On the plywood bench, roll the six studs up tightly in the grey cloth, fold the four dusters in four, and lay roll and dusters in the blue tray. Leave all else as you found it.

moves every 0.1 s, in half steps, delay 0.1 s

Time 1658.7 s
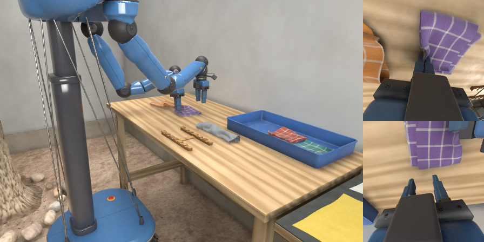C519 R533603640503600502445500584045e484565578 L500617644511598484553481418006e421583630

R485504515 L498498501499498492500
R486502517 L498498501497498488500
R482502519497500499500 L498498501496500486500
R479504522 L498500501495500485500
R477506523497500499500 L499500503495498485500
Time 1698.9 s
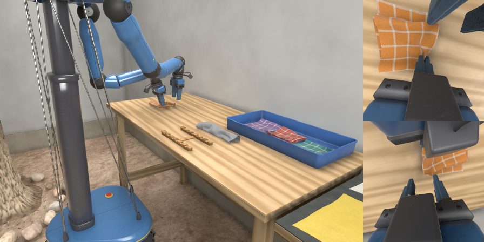C519 R495605669494599508446490583047e465548592 L475615663525596515554498416003e385571629

R487504510
hold
hold
hold
R500500500 L500500500502500499500
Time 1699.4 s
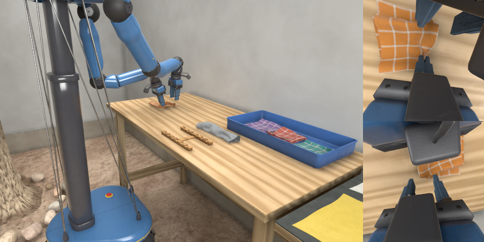C519 R493606671493600507446490583047e464546594 L475615663526596514554498416003e385571629

R498500501 L500496500
R496500500498500501500 L501494502502500499500
L501490502503500497500
R496500500 L500488500505500496500
R496500500 L498486501503500497500
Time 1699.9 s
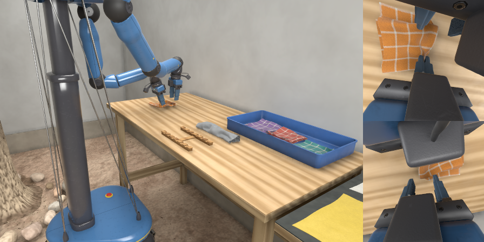C519 R492606671493600506446491584047e464546594 L475613663527595517554499416003e384571629

R495498498 L498486501503500497500
R496498500499500503500 L500488500503500497500
R496500500 L500490500
L500492500502500499500
hold
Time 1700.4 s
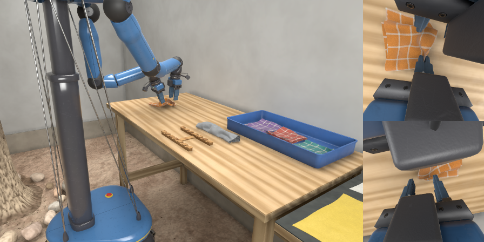C519 R491606671492599506446491584047e464546594 L475610663530594519554500416003e382571628

L500498500
hold
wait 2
R497508499
R496516500 L500502500501500497500
R493522499 L500504500
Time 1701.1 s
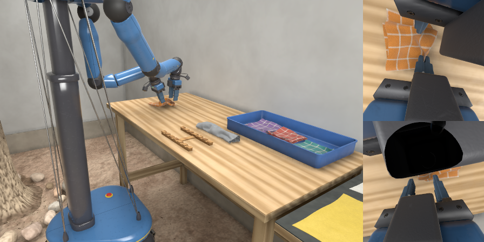C519 R490608671492599506446491584047e464546594 L475610663530593519554500416003e382571628

R493526499 L499506498
R493528499501500497500 L499506498
R494528501 L500506500501500497500
R496524500 L500506500
R497520499 L500506500502500499500
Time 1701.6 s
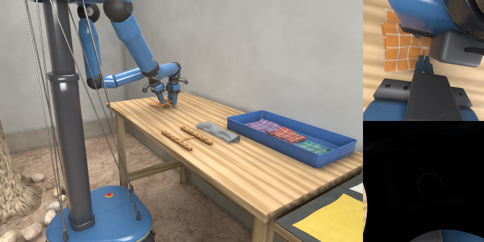C519 R489615671493600506446491584047e463547594 L475612663532593520554500416003e381571628

R498516501 L500506500502500499500
R500512500 L499506498501500497500
R500508500 L500504500
R500506500 L500502500
R500504500
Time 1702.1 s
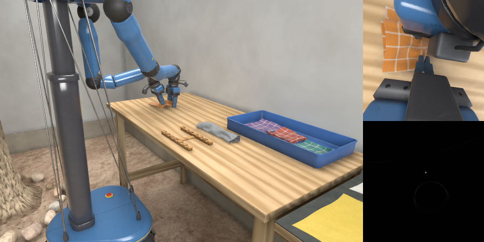C519 R488619671493600506446491584047e463546595 L475613663533592521554500416003e380571627

hold
hold
R498504501501500502494
R497502503503500503488
R496504506503500503500
R496502506503500503492
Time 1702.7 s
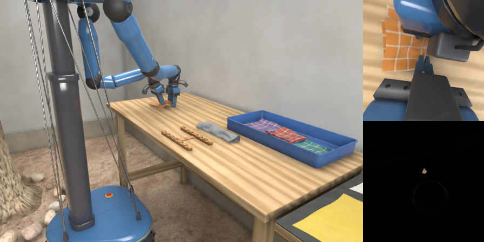C519 R488619672492599508446489584036e463547594 L475613663533592521554500416003e380571627

R494502507503500503500
R496502506503500503492
R496502506
R497502503503500501496
R497502503503500501500
